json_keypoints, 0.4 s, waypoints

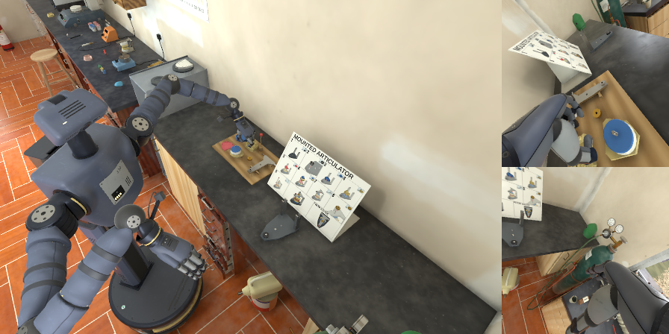R 472 -189 1169, 0 0 -100, 100 0 0, 96, tips 15 -12 123, 21 106 124, 4 106 125, -13 107 122, -28 104 102. L 399 591 933, 1 0 -100, -88 48 -1, 21, tips 16 -21 106, 17 -72 107, 7 -43 74, -10 -40 66, -21 -39 59. Base. Camera 780 -496 1973, -21 65 -73, 95 30 -1
{"right": {"points": [472.4, -188.8, 1289.2, 414.3, -188.7, 1169.3, 530.3, -188.8, 1169.2], "thumb": [14.9, -12.1, 123.1], "index": [21.1, 105.7, 124.2], "middle": [3.9, 106.3, 125.3], "ring": [-12.5, 106.7, 121.6], "little": [-28.1, 104.4, 102.2]}, "left": {"points": [397.8, 591.9, 1052.9, 380.5, 601.2, 932.7, 416.9, 581.5, 933.1], "thumb": [16.5, -21.2, 106.2], "index": [16.9, -72.1, 107.3], "middle": [6.5, -43.2, 73.8], "ring": [-9.8, -40.3, 65.8], "little": [-21.2, -39.4, 59.3]}, "base": [0.0, 0.0, 0.000]}

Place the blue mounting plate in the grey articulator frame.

{"right": {"points": [472.6, -188.9, 1289.1, 414.5, -188.9, 1169.1, 530.5, -188.9, 1169.1], "thumb": [14.9, -12.0, 123.1]}, "left": {"points": [335.0, 712.5, 1047.9, 317.7, 723.9, 927.9, 352.3, 700.4, 927.9], "thumb": [16.8, -21.0, 106.4], "index": [16.2, -72.5, 108.1], "middle": [6.5, -43.4, 74.1], "ring": [-9.9, -40.3, 65.8], "little": [-21.0, -39.4, 59.5]}}
